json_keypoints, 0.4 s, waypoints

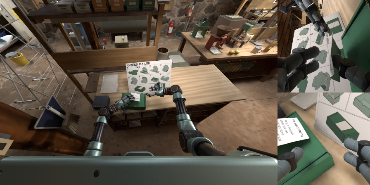R 613 -86 981, 39 75 -54, 81 -55 -18, 58, tips 0 -38 145, 12 37 146, -12 37 147. L 531 49 1002, 62 -77 -14, -9 11 -99, 16, tips 0 19 145, 12 -14 146, -12 -14 147. Base. Head 0 53. Camera 128 -1 1618, 60 0 -80, 0 -100 0
{"right": {"points": [566.8, -175.9, 1045.5, 581.5, -64.5, 988.2, 644.9, -107.4, 974.0], "thumb": [0.0, -38.1, 145.4], "index": [11.5, 36.8, 146.3], "middle": [-11.5, 37.1, 146.6]}, "left": {"points": [456.6, 142.2, 1019.0, 529.2, 51.3, 984.6, 532.3, 47.4, 1020.0], "thumb": [0.0, 18.7, 145.0], "index": [11.5, -14.3, 146.4], "middle": [-11.5, -13.9, 146.8]}, "base": [0.0, 0.0, 0.000], "head": [0.000, 0.926]}

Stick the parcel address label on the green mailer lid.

{"right": {"points": [566.0, -176.5, 1046.1, 580.6, -65.0, 988.8, 644.3, -108.1, 974.6], "thumb": [0.0, -37.8, 145.4], "index": [11.5, 37.5, 146.4], "middle": [-11.5, 37.6, 146.3]}, "left": {"points": [455.8, 143.2, 1019.2, 528.4, 52.2, 985.4, 531.4, 48.4, 1019.4], "thumb": [0.0, 16.2, 144.8], "index": [11.5, -14.6, 146.4], "middle": [-11.5, -14.3, 146.9]}}
